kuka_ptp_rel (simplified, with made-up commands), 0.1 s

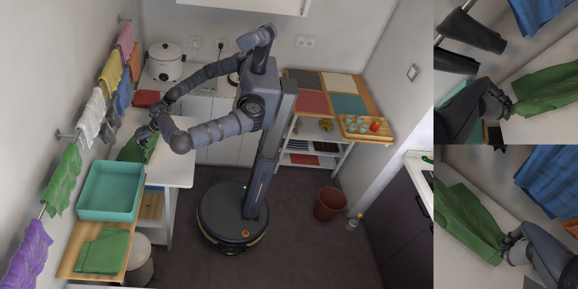R joints 43 33 -65 101 21 -73 61, 553 -116 94, -1 0 -100, 100 2 -1, 2, tips 16 38 125, 22 54 126, 5 55 126, -12 47 122, -28 49 109. L joints 89 35 -113 103 42 -60 90, 573 129 156, 0 0 -100, -100 -2 0, 0, tips 15 -38 126, 21 -52 126, 4 -52 126, -12 -47 122, -28 -49 110. Torso joints 850. Base. Camera 255 1236 1370, -4 -69 -73, -99 -5 9

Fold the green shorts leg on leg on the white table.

R: PTP_REL {A1 -0.34, A2 0.42, A3 0.04, A4 1.14, A5 -0.20, A6 -0.55, A7 0.36}
R: GRIP(0.0)
L: PTP_REL {A1 0.09, A2 0.71, A3 0.14, A4 2.00, A5 -0.50, A6 -1.16, A7 0.76}
